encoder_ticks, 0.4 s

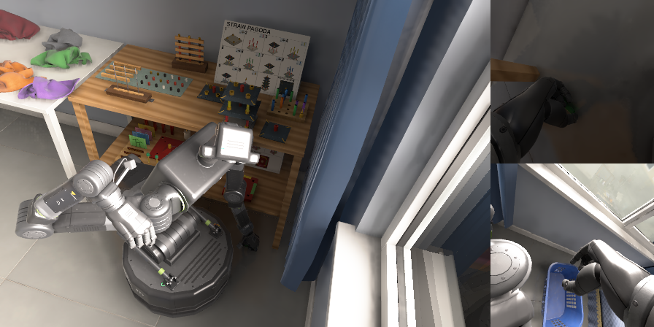R joints 115 135 -14 134 144 -97 18, 208 -337 900, 0 0 -100, 100 8 0, 23, tips 15 20 125, 15 73 125, 7 44 74, -10 40 66, -22 39 59. L joints 24 3 27 19 -47 -2 35, 195 327 7, -43 5 -90, -87 -29 39, 7, tips 7 -30 125, 18 -62 107, 6 -43 74, -10 -40 67, -29 -101 104. Torso joints 21. Base. Camera 697 -676 1757, -35 62 -70, 83 56 8
3360,3586,1891,3572,3681,942,2254,23,15,20,125,15,73,125,7,44,74,-10,40,66,-22,39,59,2319,2085,2350,2264,1510,2025,2444,7,7,-30,125,18,-62,107,6,-43,74,-10,-40,67,-29,-101,104,21,0,0,2048

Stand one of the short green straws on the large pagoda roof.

3360,3586,1890,3573,3681,943,2254,23,15,20,125,15,74,125,7,44,74,-10,40,66,-21,39,59,2244,2141,2016,2397,1667,1921,2627,8,6,-29,125,18,-62,107,7,-43,74,-10,-41,66,-29,-100,105,21,0,0,2048
